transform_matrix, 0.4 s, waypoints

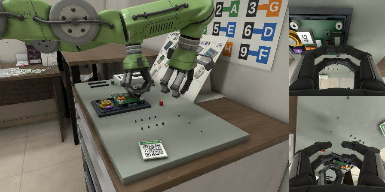R 591 -210 965, -11 16 -98, -84 -55 0, 21, tips 18 -19 130, 18 18 130, -18 19 131, -18 -19 131. L 526 -68 922, 2 -25 -97, 100 4 1, 0, tips 19 5 128, 18 -6 128, -18 -5 131, -18 6 131. Base. Camera 272 -703 1184, 37 85 -36, 92 -40 1
right matrix: 0.539 -0.835 -0.108 0.591 -0.820 -0.550 0.162 -0.210 -0.194 0.001 -0.981 0.965; gripper: 0.021; thumb: 0.018 -0.019 0.130; index: 0.018 0.018 0.130; middle: -0.018 0.019 0.131; ring: -0.018 -0.019 0.131
left matrix: -0.034 0.999 0.017 0.526 0.968 0.037 -0.247 -0.068 -0.248 0.008 -0.969 0.922; gripper: 0.000; thumb: 0.019 0.005 0.128; index: 0.018 -0.006 0.128; middle: -0.018 -0.005 0.131; ring: -0.018 0.006 0.131
base: 0.000 0.000 0.000

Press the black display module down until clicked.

right matrix: 0.539 -0.835 -0.109 0.592 -0.820 -0.550 0.161 -0.210 -0.195 0.003 -0.981 0.965; thumb: 0.018 -0.019 0.131
left matrix: -0.036 0.999 0.008 0.523 0.968 0.037 -0.248 -0.068 -0.248 -0.001 -0.969 0.903; thumb: 0.019 -0.001 0.126; index: 0.018 0.005 0.123; middle: -0.018 0.008 0.123; ring: -0.018 -0.008 0.123
